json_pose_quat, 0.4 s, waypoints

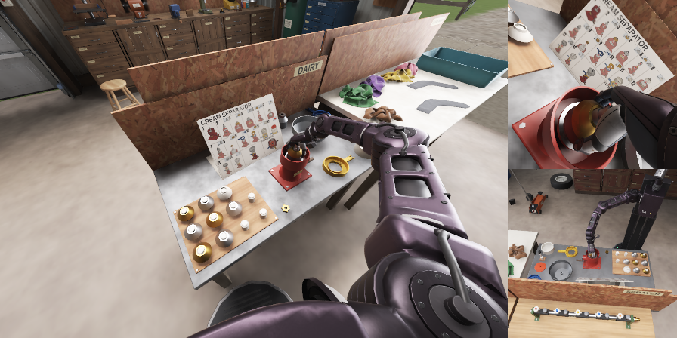R 582 -371 145, -7 -5 -100, 86 50 -9, 59, tips 13 4 105, 20 77 105, 5 72 105, -8 35 47, -18 35 43. Base. Head -18 50. Camera 125 -27 680, 61 -20 -77, -31 -95 0
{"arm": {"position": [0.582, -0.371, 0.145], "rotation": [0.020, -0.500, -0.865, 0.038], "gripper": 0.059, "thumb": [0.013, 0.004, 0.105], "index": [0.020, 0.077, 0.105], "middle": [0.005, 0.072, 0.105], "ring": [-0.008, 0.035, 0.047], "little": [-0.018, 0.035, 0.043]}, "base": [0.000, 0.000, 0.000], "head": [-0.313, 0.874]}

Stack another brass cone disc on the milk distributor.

{"arm": {"position": [0.583, -0.370, 0.139], "rotation": [0.020, -0.500, -0.865, 0.039], "gripper": 0.077, "thumb": [0.013, -0.005, 0.105], "index": [0.020, 0.086, 0.105], "middle": [0.005, 0.083, 0.105], "ring": [-0.008, 0.034, 0.051], "little": [-0.018, 0.034, 0.046]}}
